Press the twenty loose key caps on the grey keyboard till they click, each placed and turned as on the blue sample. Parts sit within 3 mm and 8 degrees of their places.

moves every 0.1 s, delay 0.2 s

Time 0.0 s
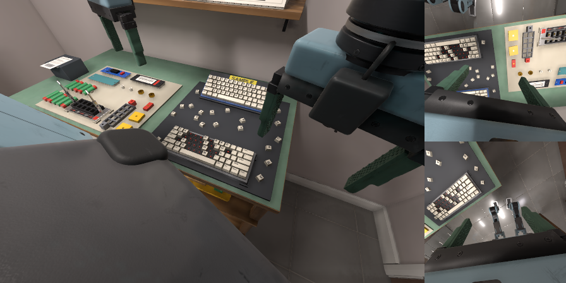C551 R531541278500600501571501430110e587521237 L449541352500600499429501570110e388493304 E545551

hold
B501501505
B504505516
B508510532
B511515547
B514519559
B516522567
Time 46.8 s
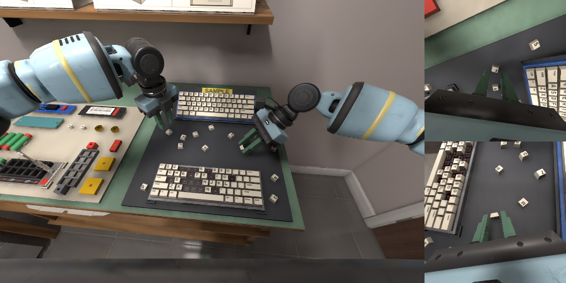C551 R526600324439578486477499597025e615548278 L463593341500600500563500578026e404534290 E500551

R500497500
R500490500
R500484500
R500483500e501490500
R500487500500500499500e500489501
R500493500501500496500
R500499499501500492500
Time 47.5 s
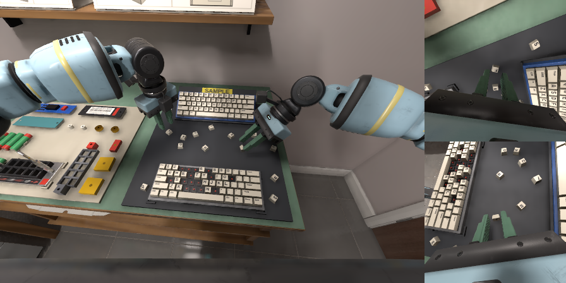C551 R525595324438578486478499597025e615546278 L463593341500600500563500578026e404534290 E500551

R500499500502500488500
R500499500504500483500
R500499500505500480500
R500498500505500478500
R501498500505500477500e474473514
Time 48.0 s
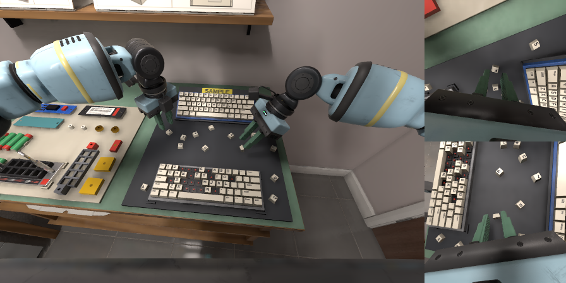C551 R525593324453588489478500597025e612539282 L463593341500600500563500578026e404534290 E500551

R501498500505500478500
R500499500505500481500
R500499500504500485500
R500499500502500490500
R500500500501500495500
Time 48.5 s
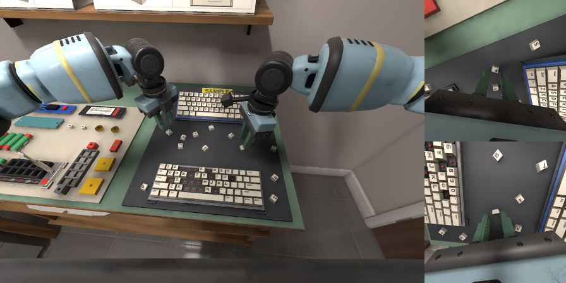C551 R526592324487599497478500598025e599527289 L463593341500600500563500578026e404534290 E500551

R500500500
hold
hold
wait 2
R500497500
R500495500
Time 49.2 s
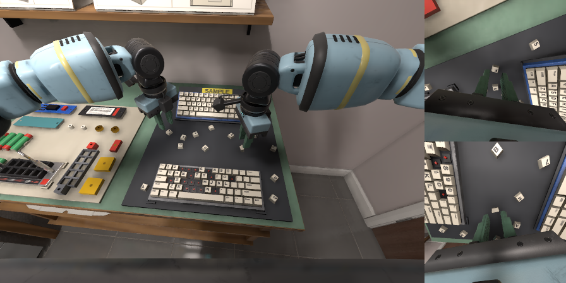C551 R525591324499600501478499598025e594525290 L463593341500600500563500578026e404534290 E500551

R499496500
R499499500500500499500
R500500500500500497500
R500500500501500495500
R500501500502500490500
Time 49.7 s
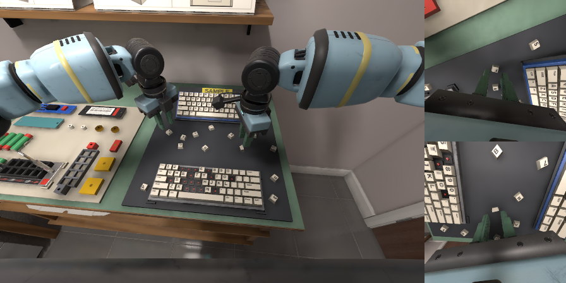C551 R525590324500600501478499598025e594524290 L463593341500600500563500578026e404534290 E500551

R500502500504500485500e475489506
R500503501505500481500
R500503500505500479500 L500500500
R499503500505500478500
R500503500505500478500e458494504
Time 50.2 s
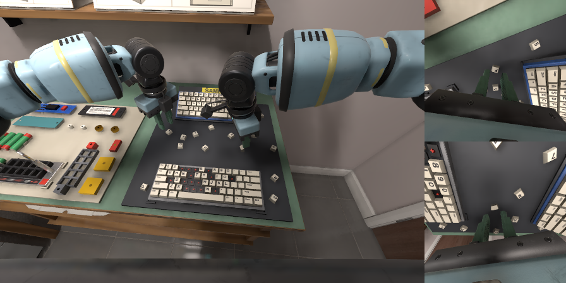C551 R525590323521598505478499598025e584520293 L463593341500600500563500578026e404534290 E500551

R500503501505500479500
R500502501504500482500
R500502500503500488500
R500501500502500493500
hold
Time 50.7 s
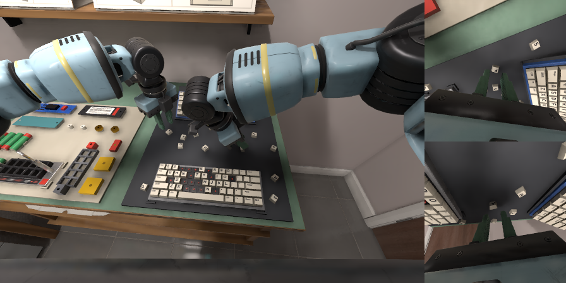C551 R525592324558581513478500598025e563519295 L463593341500600500563500578026e404534290 E500551

R500500499500499499500
hold
hold
hold
R500502500
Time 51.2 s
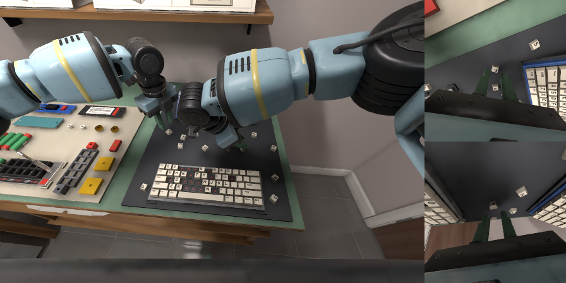C551 R525592323561578514478499597025e559519295 L463593341500600500563500578026e404534290 E500551

R500505500
R500509499499499500500
R500512499
R500514499500499500500
R500513500
R500511500
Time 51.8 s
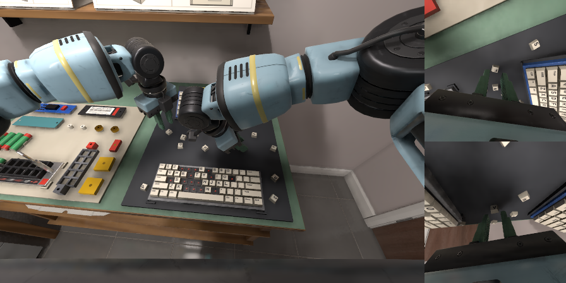C551 R525595323561578514477500597025e559521295 L463593341500600500563500578026e404534290 E500551

R500507500
R500503500
R500502500
hold
hold
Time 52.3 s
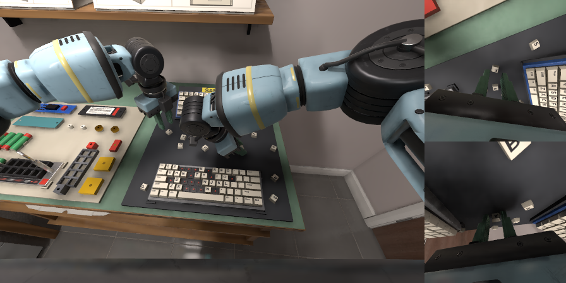C551 R525600323561578515476500597025e559524296 L463593341500600500563500578026e404534290 E500551

R500502500500500500489
hold
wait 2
R501497500
R501489500499500500496e501489498
R500483500
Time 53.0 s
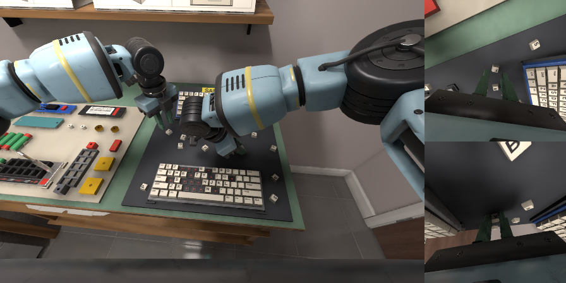C551 R525600323561578515476500597017e558524296 L463593341500600500563500578026e404534290 E500551

R499481500
R500487500500500502500
R500493501499500505500
R501499500497500512500
R500500500495500520500
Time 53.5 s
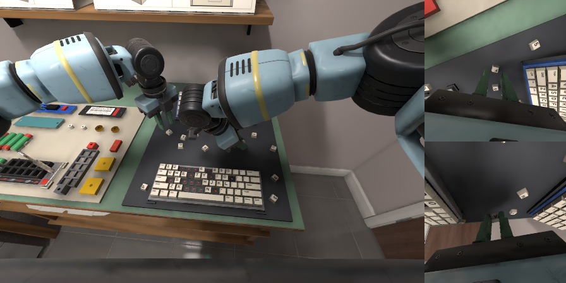C551 R525593323559579515476500597017e560519295 L463593341500600500563500578026e404534290 E500551

R500500499493500527500
R500501499492501532500e561508492
R500501500491501535500
R500500500491500536500
R500501499491500536500
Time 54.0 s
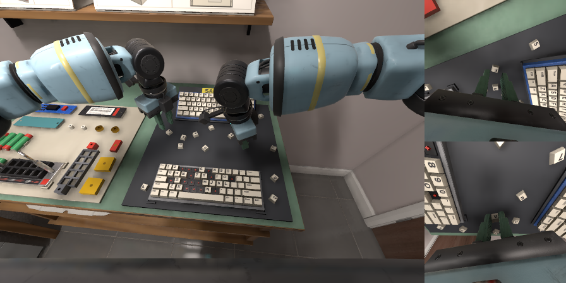C551 R525593323519598505476500597017e581521293 L463594341500600500563500578026e404535290 E500551

R499500500491500536500e551532478
R499500500491500534500
R500500501492500531500
R500500501494501524500
R500500500496501516500
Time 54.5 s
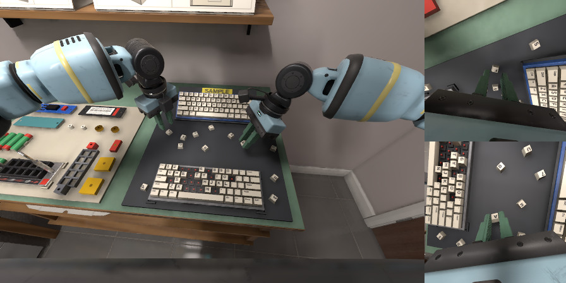C551 R525593323457590489476500597017e609536284 L463593341500600500563500578026e404535290 E500551

R499502500498500509500
R500507500e502504498
R500511500
R500514500
R499515499
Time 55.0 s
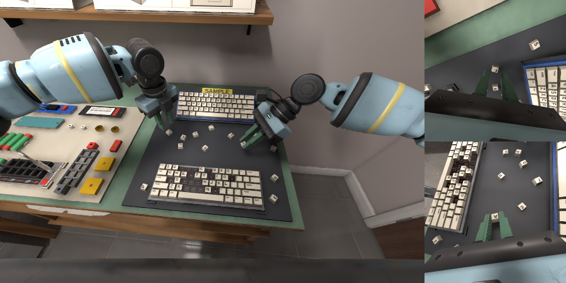C551 R525595323439578485476500597017e615546279 L463593341500600500563500578026e404534290 E500551

R500511500
R500506500
hold
hold
hold
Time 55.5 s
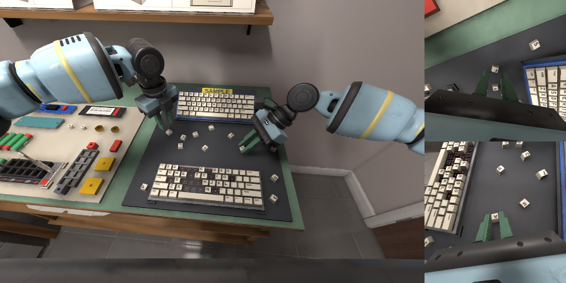C551 R525600323439578485476500597017e614548279 L463593341500600500563500578026e404534290 E500551

R500500500500500500515
R500500500500500500508
hold
hold
R500496500
R500490500
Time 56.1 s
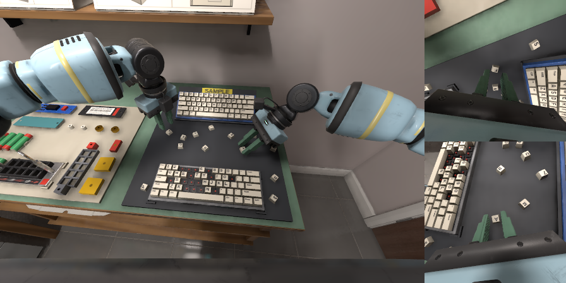C551 R525600323439578485476500597025e614548279 L463593341500600500563500578026e404534290 E500551

R500485500
R500483500
R501487500500500499500
R500493500501500497500e499489502
R500498500502500492500
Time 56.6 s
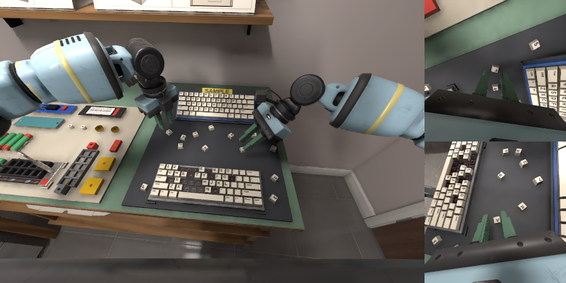C551 R525594323439578485476500597025e615546279 L463593341500600500563500578026e404534290 E500551

R500499500503500487500
R500499500504500483500
R500499500505500480500
R501499500505500478500
R501498500505500478500
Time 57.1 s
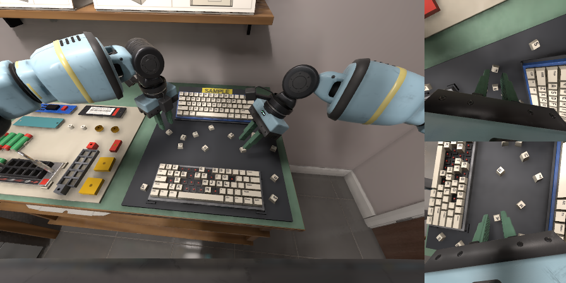C551 R525592323457590490476500597025e611538282 L463593341500600500563500578026e404534290 E500551

R500498500505499479500e472475513
R500499500505499481500
R500499500504500485500
R500499500503500490500
R500499500501500494500
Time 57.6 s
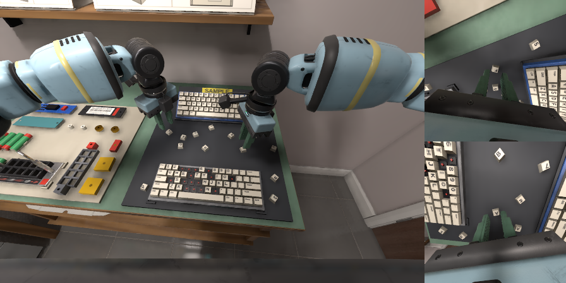C551 R525591323493600498476500597025e598526289 L463593341500600500563500578026e404534290 E500551

hold
R500500500500500500500
hold
hold
hold
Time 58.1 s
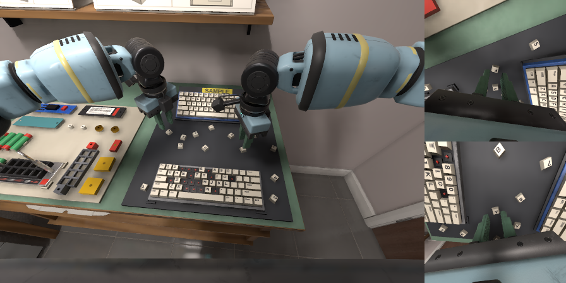C551 R525591323500600500476500597025e594524290 L463593341500600500563500578026e404534290 E500551

L500498500
L500496500
R501500501500499500500
R502501501
R502503501500498500500 L500502500
R501504500 L500504500
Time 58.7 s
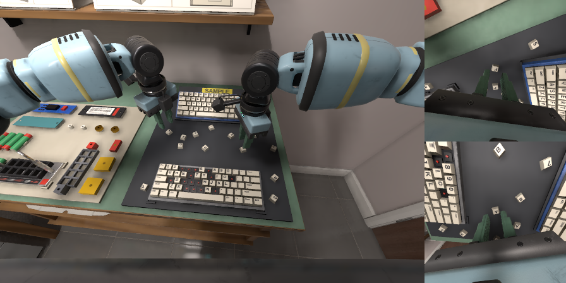C551 R525591323500600500476500597025e594524290 L463592341500600500563500578026e404534290 E500551

R501503500
hold
hold
hold
hold
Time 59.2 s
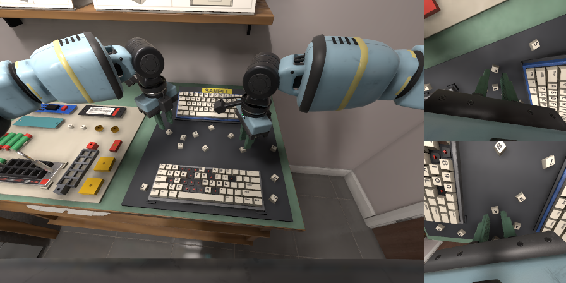C551 R526592323500600500474500597025e595525290 L463593341500600500563500578026e404534290 E500551

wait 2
R500505500
R500512500
R500518500
R500519500
R500516500
R500511500
hold
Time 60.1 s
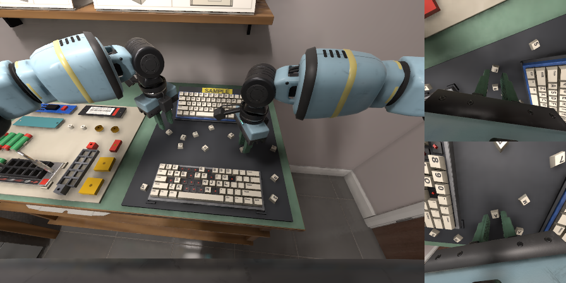C551 R526599323500600500474500597025e594529291 L463593341500600500563500578026e404534290 E500551

R500502500
R500501500
hold
R500501500500500500489
hold
hold
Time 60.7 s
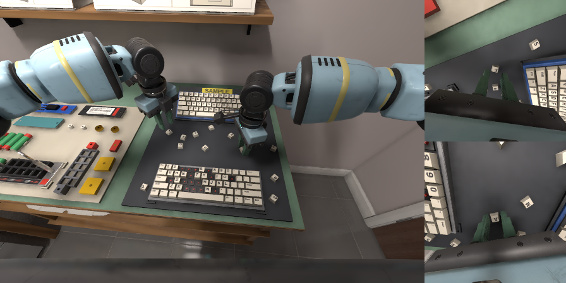C551 R526602324500600500474500597025e594530291 L463593341500600500563500578026e404534290 E500551

hold
R500500500499500500496
R499493499499498500500
R497485498500495500500e497489500
R488478494500488500500 L500500500
R477476488500480500500
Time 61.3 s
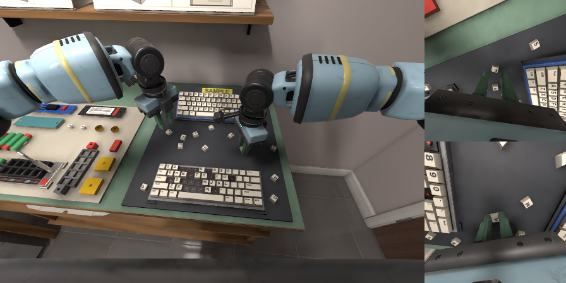C551 R526601323500600500473500596017e594530291 L463593341500600500563500578026e404534290 E500551

R464482481500473500500
R454490475500469500500e466495509
R448496471500467500500e459498510
R445498470500466501500e455500508
R444501469500466501500e451502506
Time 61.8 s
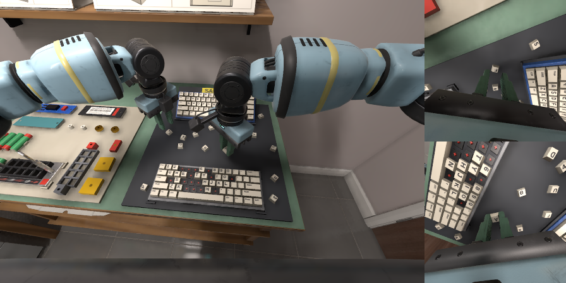C551 R511591316500600500438500579017e584525293 L463593341500600500563500578026e404535290 E500551

R445503469500467501500e449503503
R449505472500470501500
R457506477500474500500
R470504484500481500500
R481501490500489501500
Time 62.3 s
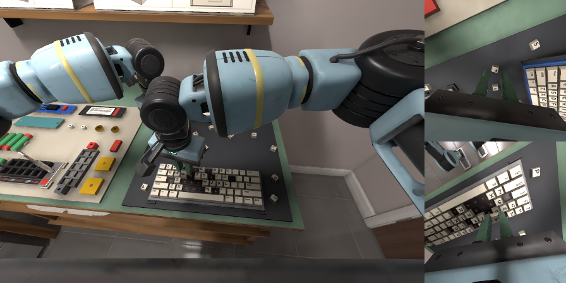C551 R480593298500600500403500524017e558526296 L463593341500600500563500578026e404535290 E500551

R491501495500495501500
hold
hold
hold
hold
R499501500 L500506500
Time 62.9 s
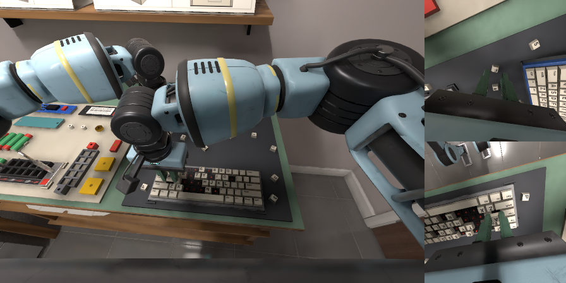C551 R472593294500600500400500509017e549528295 L463593341500600500563500578026e404535290 E500551

R499503501 L500512500
R499504501 L500519500
R499503500 L500520501
L500517501
L500511500
R500500500 L500506500
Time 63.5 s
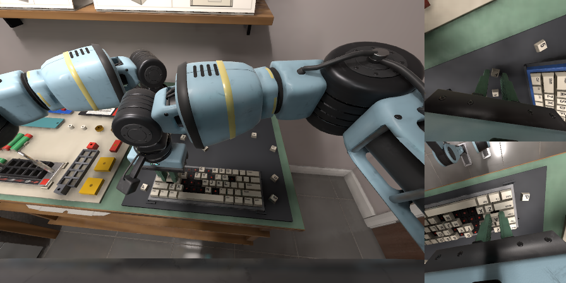C551 R472595295500600500400500509017e548529295 L463600341500600500563500578026e404538290 E500551

hold
hold
R500500500500500500514 L500501500500500500489
R500500500500500500508
L500501500500500500500
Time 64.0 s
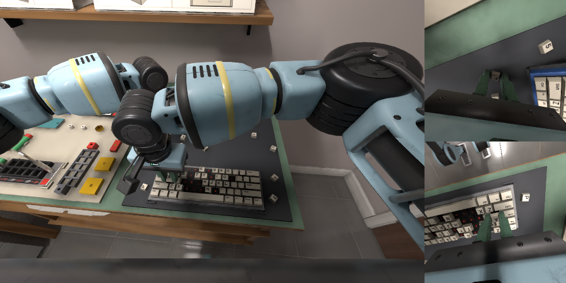C551 R472595295500600500400500509017e548529295 L463603341500600500563500578026e404540291 E500551

hold
R502498500499500499500
R506495500499500497500 L500501500500500500496
R510494499500500496500
R513497499500499495500e502491500
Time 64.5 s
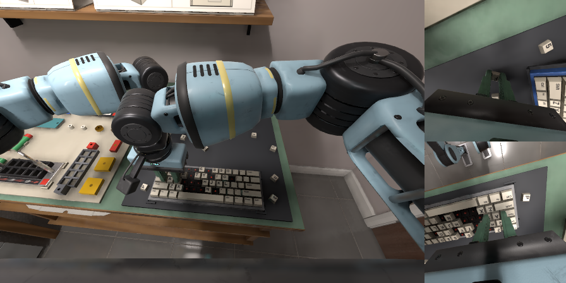C551 R473594295501600499400501509025e548529295 L463603341500600500563500578018e404540291 E500551

R511502499500500495500 Le500498500
R506507499
R501508500
R500506500
hold
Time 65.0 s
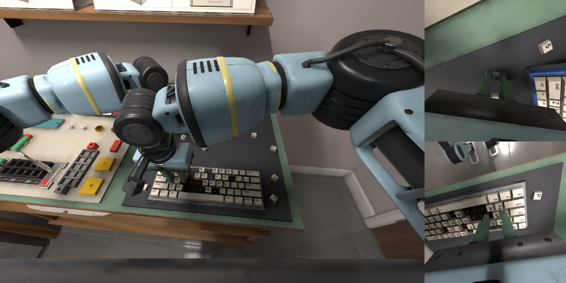C551 R477594294508600500401508509025e549526295 L463603341500600500563500578018e404539291 E500551

hold
R501497501 L500493500500498500500
R503491503499500500500 L501485498500494500500
R511489508500501502500 L503477494500486500500
R521492515500501504500 L506476488500479500500
R533496525500502504500 L510481481500472500500
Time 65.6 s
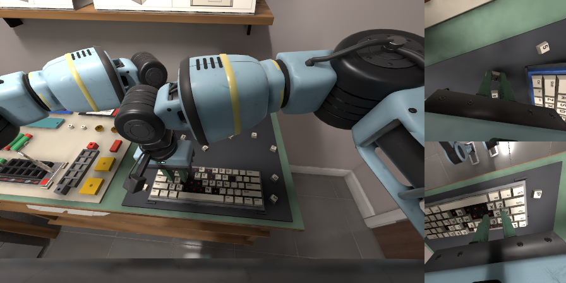C551 R478593294507600499401507509025e550526295 L463600341500600500560500580018e404538290 E500551

R542499533500503504500 L513489475500466500500e496491498
R548500537500503503500 L514496471499463500500e498493499
R551500538500502502500 L515499469499463499500e498497499
R551500539501502501500 L516500469500463499500e498499499
R551501540501503500500 L516500469500463499500e501496500
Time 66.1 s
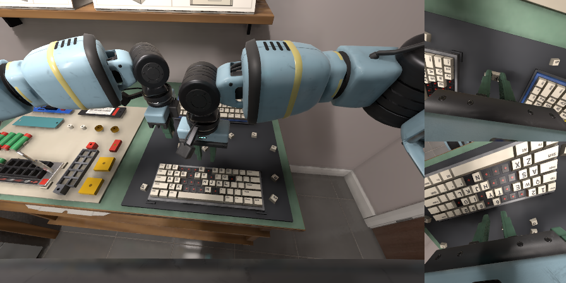C551 R499590310500600499401500513025e571526296 L469592328499600500503500600018e402533289 E500551

R551501540500503499500 L516500469499463500500
R551501540500503500500 L515500469499463500500
R546504535500502500500e522504493 L515501468499463499500
R539505530500502500500e516502494 L515500468500462499500
R527502522 L515501469500462500500
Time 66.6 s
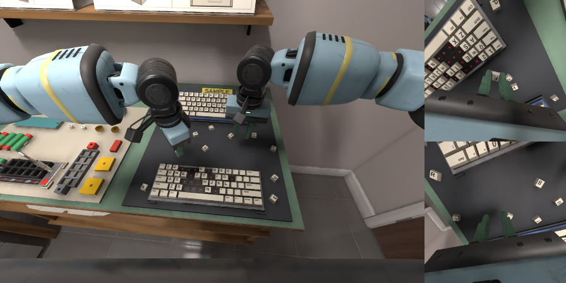C551 R527591332499600500402500518025e591529292 L477592312499600500440500580018e403532290 E500551

R517501514 L515503470499463500500
R507501506 L514505471499467499500e510500504
R502500502 L512506475500472499500e511500504
L508505482500479500500e507499503
L505502490499487500500
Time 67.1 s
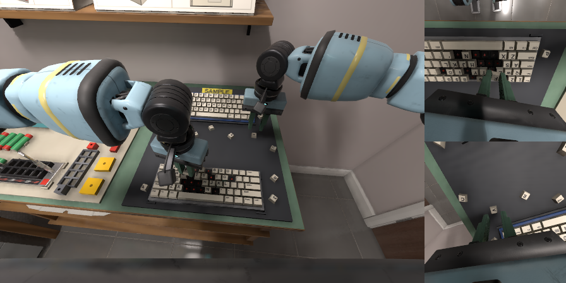C551 R537593340500600499402500519025e596530290 L485594295500600500404500527018e407532291 E500551

L503500496500494500500
hold
L500500500500500500500
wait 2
R501506499 L500501500
R502512498 L500502500
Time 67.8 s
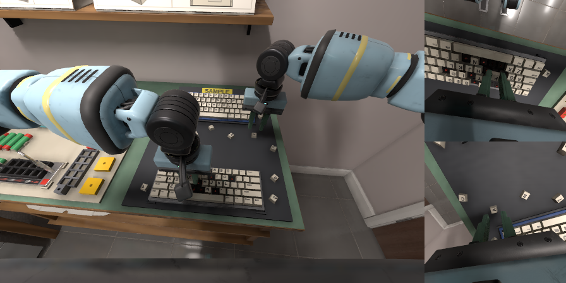C551 R537592340500600500402500519025e596530290 L487594291500600500401500510018e410531292 E500551

R502518498 L501503500
R501519498 L501503500
R501516499 L500502500
R500511500
R500506500
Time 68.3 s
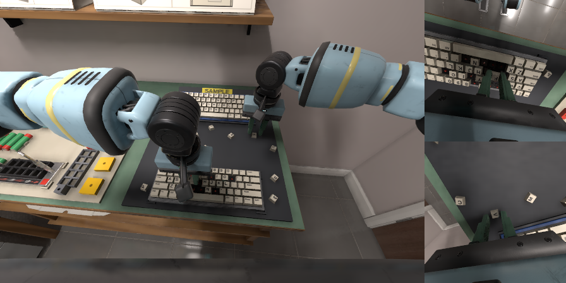C551 R538599339500600500402500519025e596533290 L487596291500600500401500510018e410532293 E500551

hold
hold
R500500500500500500489 L500500500500500500514
L500500500500500500508
hold
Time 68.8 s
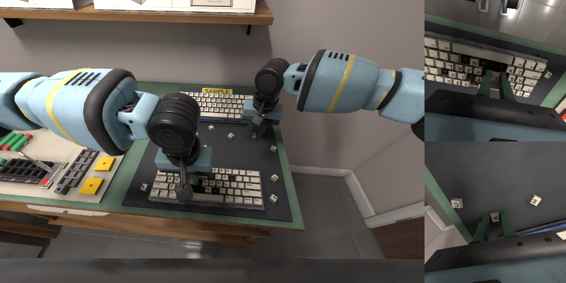C551 R538602339500600500402500519025e597535290 L487596291500600500401500510018e410532293 E500551

hold
R500500500500500500496 L502498500500500499500
L506495499500500497500
L510495499500500495500
L513497499499500494500
